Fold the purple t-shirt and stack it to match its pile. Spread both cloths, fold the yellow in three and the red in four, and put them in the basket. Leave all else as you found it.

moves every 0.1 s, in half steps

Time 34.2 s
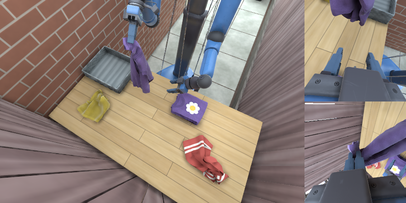C566 R468614374479562424508578562006e491647458 L516698366428563528535499594060e587655425

L455536534506516520500
L455536534506514520500
L467528527505510513500
L486512512
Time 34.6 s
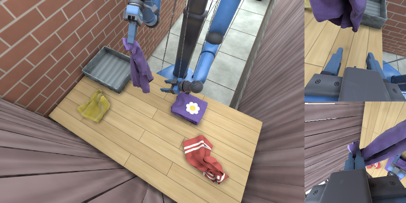C566 R468615374479562424508578562006e491647458 L507705373424553537544500590060e584654422

hold
L501498502500500500500
hold
hold
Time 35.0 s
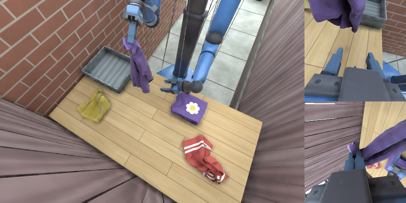C566 R468614374479562424508578562006e491647458 L507705373424553537544500590060e584654422

L484506504502502504478
L467510506505502509500
L459512508504504512500
L460512510503504510500
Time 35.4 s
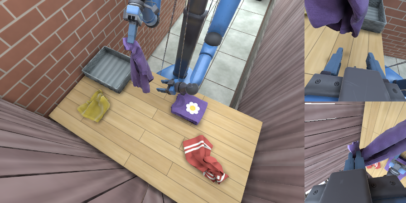C566 R468614374479562424508578562006e491647458 L502707374422548540545500589060e581653418

L460512510505502509500
L463510511505502509500
L464506513
L464502517
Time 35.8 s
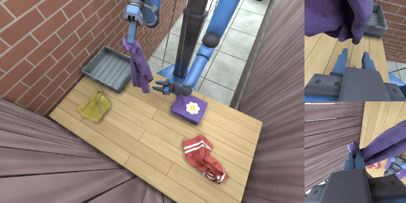C566 R468615374479562424508578562006e491647458 L492710377420542543547500588038e576650414

L463500520
L463500520
L465500519
L465500519
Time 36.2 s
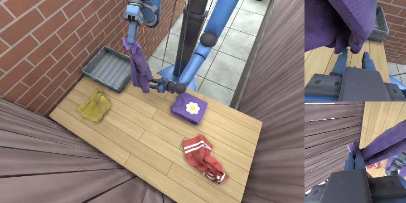C566 R468614374479562424508578562006e491647458 L484710381420542543547500588038e573650415

L465502519
L467500518
L479500511
hold
